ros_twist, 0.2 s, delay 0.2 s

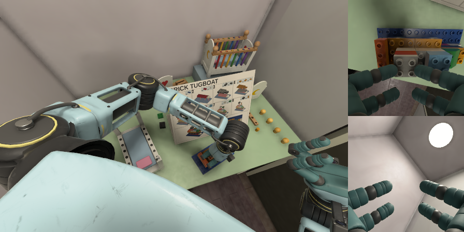R 298 -166 469, 16 50 85, -1 -86 51, 34, tips 19 -25 109, 19 25 109, -19 25 110, -19 -25 110. L 336 -43 89, 0 -1 -100, 86 -51 1, 20, tips 19 18 109, 19 -18 109, -19 -17 108, -19 16 108. Base. Head 29 57. Camera 112 33 661, 47 26 -84, 48 -88 0

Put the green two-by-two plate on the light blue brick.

right_twist: {linear: {x: 0.000, y: 0.000, z: 0.000}, angular: {x: 0.00, y: 0.00, z: 0.00}}
right_gripper: {position: 0.034}
right_thumb: {thumb_x: 0.000, thumb_y: 0.000, thumb_z: 0.000}
right_index: {index_x: 0.000, index_y: 0.000, index_z: 0.000}
right_middle: {middle_x: 0.000, middle_y: 0.000, middle_z: 0.000}
right_ring: {ring_x: 0.000, ring_y: 0.000, ring_z: 0.000}
left_twist: {linear: {x: -0.006, y: 0.018, z: 0.086}, angular: {x: 0.02, y: 0.01, z: 0.02}}
left_gripper: {position: 0.019}
left_thumb: {thumb_x: 0.000, thumb_y: 0.000, thumb_z: 0.000}
left_index: {index_x: 0.000, index_y: 0.000, index_z: 0.000}
left_middle: {middle_x: 0.000, middle_y: 0.000, middle_z: 0.000}
left_ring: {ring_x: 0.000, ring_y: 0.000, ring_z: 0.000}
cmd_vel: {linear: {x: 0.000, y: 0.000}, angular: {z: 0.00}}
head: {pan: 0.00, tilt: 0.00}
